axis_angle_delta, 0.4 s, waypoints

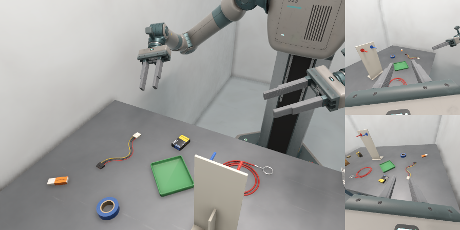R 553 -420 147, 79 37 -49, 27 -93 -26, 46. L 567 39 243, 59 -75 -28, -76 -64 9, 64. Camera 1181 159 664, -63 -47 -62, -57 82 -5

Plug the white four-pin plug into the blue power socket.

right position: 8.1 6.1 -8.9; rotation: -0.39 0.90 -0.21 28.5
left position: 2.9 -3.7 1.0; rotation: 0.40 0.57 0.72 14.8
